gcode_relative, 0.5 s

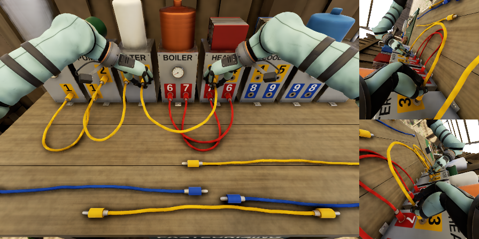R 680 -112 118, 35 7 -93, 0 100 7, 6, tips 13 28 104, 22 44 105, 3 50 105. L 679 120 119, 39 -7 -92, 3 100 -7, 6, tips 13 -29 104, 18 -46 106, 4 -50 106. Base. Head 0 27. Camera 251 0 392, 70 0 -71, 0 -100 0

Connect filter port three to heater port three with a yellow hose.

T1 G91 G1 X9.8 Y-0.2 Z-1.1 A0.0 B-0.4 C-0.4 S0.0
T2 G91 G1 X9.0 Y0.7 Z-2.2 A0.0 B-0.4 C-0.6 S0.0
